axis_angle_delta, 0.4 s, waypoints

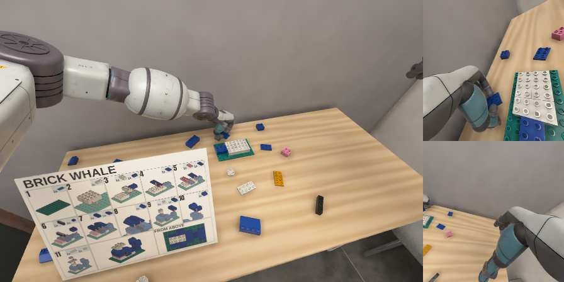R 655 -397 404, 0 0 -100, 100 0 0, 119, tips 21 -14 152, 30 130 154, 6 130 155. L 834 70 1, 1 0 -100, -89 46 -1, 13, tips 24 -34 134, 26 -80 136, 8 -54 93. Base. Head 11 46. Camera 226 15 595, 68 13 -72, 19 -98 0

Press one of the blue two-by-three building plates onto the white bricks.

right position: 0.0 0.0 0.0
left position: 0.0 0.0 0.5; gripper: 0.0; thumb: 0.1 -0.3 -0.2; index: 0.1 0.4 -0.2; middle: 0.0 0.0 -0.5
base: 0.0 0.0 0.0
head: -0.1 0.1
